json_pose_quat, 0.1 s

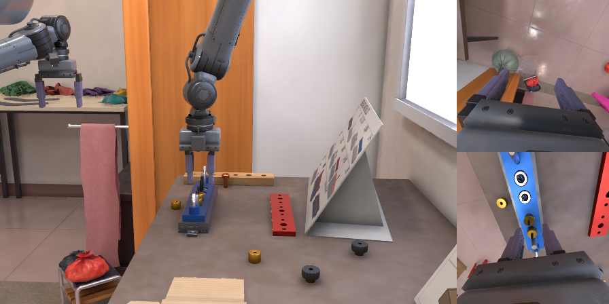R 182 -475 103, -1 0 -100, -11 -99 0, 40. L 457 -76 249, 0 0 -100, 0 100 0, 94. Base. Camera -973 -479 466, 97 -5 -25, -5 -100 0
{"right": {"position": [0.182, -0.475, 0.103], "rotation": [0.000, -0.998, 0.056, 0.005], "gripper": 0.040}, "left": {"position": [0.457, -0.076, 0.249], "rotation": [0.000, 0.000, 1.000, 0.000], "gripper": 0.094}, "base": [0.000, 0.000, 0.000]}

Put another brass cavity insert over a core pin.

{"right": {"position": [0.144, -0.491, 0.111], "rotation": [0.001, -0.998, 0.056, 0.006]}}
